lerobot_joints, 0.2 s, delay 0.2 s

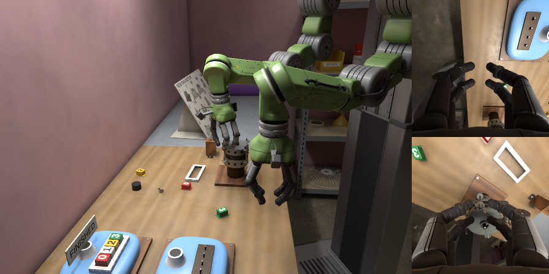R joints -22 0 61 41 129 137 -132, 492 -28 149, -10 -3 -99, 22 -98 1, 26, tips 18 -21 146, 18 21 146, -18 21 146, -18 -21 146. L joints 20 -8 70 44 131 133 -90, 501 349 176, 0 0 -100, 93 -36 0, 20, tips 18 18 147, 18 -18 147, -18 -18 147, -18 18 147. Torso joints 809. Base. Camera 768 906 563, -20 -91 -37, -97 23 -4
{"right_j1.pos": -22.1, "right_j2.pos": -0.2, "right_j3.pos": 60.7, "right_j4.pos": 40.8, "right_j5.pos": 128.8, "right_j6.pos": 137.1, "right_j7.pos": -132.2, "right_grip.pos": 20, "right_thumb_x.pos": 18.0, "right_thumb_y.pos": -21.1, "right_thumb_z.pos": 146.3, "right_index_x.pos": 18.4, "right_index_y.pos": 20.6, "right_index_z.pos": 146.3, "right_middle_x.pos": -18.4, "right_middle_y.pos": 20.5, "right_middle_z.pos": 146.3, "right_ring_x.pos": -18.4, "right_ring_y.pos": -20.6, "right_ring_z.pos": 146.3, "left_j1.pos": 19.9, "left_j2.pos": -8.4, "left_j3.pos": 70.1, "left_j4.pos": 44.0, "left_j5.pos": 130.8, "left_j6.pos": 133.5, "left_j7.pos": -90.3, "left_grip.pos": 16, "left_thumb_x.pos": 18.1, "left_thumb_y.pos": 17.7, "left_thumb_z.pos": 146.8, "left_index_x.pos": 18.4, "left_index_y.pos": -18.0, "left_index_z.pos": 146.6, "left_middle_x.pos": -18.4, "left_middle_y.pos": -17.9, "left_middle_z.pos": 146.9, "left_ring_x.pos": -18.4, "left_ring_y.pos": 18.1, "left_ring_z.pos": 146.6, "t1.pos": 809.3, "forward.pos": 0.0, "left.pos": 0.0, "turn_left.pos": 0.0}

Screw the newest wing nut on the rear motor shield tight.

{"right_j1.pos": -23.3, "right_j2.pos": -3.3, "right_j3.pos": 67.3, "right_j4.pos": 35.4, "right_j5.pos": 128.8, "right_j6.pos": 131.9, "right_j7.pos": -165.9, "right_grip.pos": 11, "right_thumb_x.pos": 18.0, "right_thumb_y.pos": -14.6, "right_thumb_z.pos": 146.3, "right_index_x.pos": 18.4, "right_index_y.pos": 14.5, "right_index_z.pos": 146.3, "right_middle_x.pos": -18.4, "right_middle_y.pos": 14.4, "right_middle_z.pos": 146.3, "right_ring_x.pos": -18.4, "right_ring_y.pos": -14.5, "right_ring_z.pos": 146.4, "left_j1.pos": 19.9, "left_j2.pos": -8.4, "left_j3.pos": 70.1, "left_j4.pos": 44.0, "left_j5.pos": 130.8, "left_j6.pos": 133.4, "left_j7.pos": -90.3, "left_grip.pos": 16, "left_thumb_x.pos": 18.1, "left_thumb_y.pos": 17.6, "left_thumb_z.pos": 146.8, "left_index_x.pos": 18.4, "left_index_y.pos": -18.5, "left_index_z.pos": 146.5, "left_middle_x.pos": -18.4, "left_middle_y.pos": -18.2, "left_middle_z.pos": 147.0, "left_ring_x.pos": -18.4, "left_ring_y.pos": 18.2, "left_ring_z.pos": 147.0, "t1.pos": 809.3, "forward.pos": 0.0, "left.pos": 0.2, "turn_left.pos": 0.0}
